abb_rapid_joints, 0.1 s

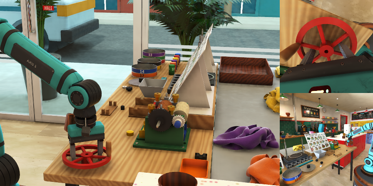R joints 19 -14 130 0 63 -136, 455 -136 798, 0 0 -100, -89 -46 0, 76. Base. Camera 775 -1351 1414, -11 95 -30, 99 12 1
MoveAbsJ [19.0,-13.5,130.2,-0.1,63.2,-136.4], vmax, fine, tool0;
g_MoveTo 76.4;
Set_base [0.0,0.0,0.0];

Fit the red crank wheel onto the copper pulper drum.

MoveAbsJ [19.0,-13.6,130.3,0.1,63.0,-136.5], vmax, fine, tool0;
Set_base [0.0,-0.1,0.0];
